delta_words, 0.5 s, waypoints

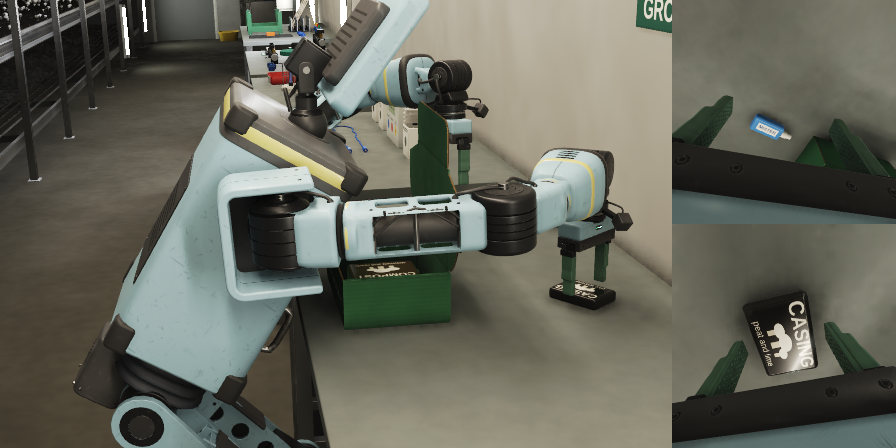R 432 597 1588, 1 100 -1, -74 0 -67, 88. L 230 479 1937, 0 100 -9, 32 -8 -94, 110. Base. Camera 635, -1 29 96, 100 3 0

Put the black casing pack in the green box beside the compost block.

R down 23 tipaway 0 L right 0 B500500500
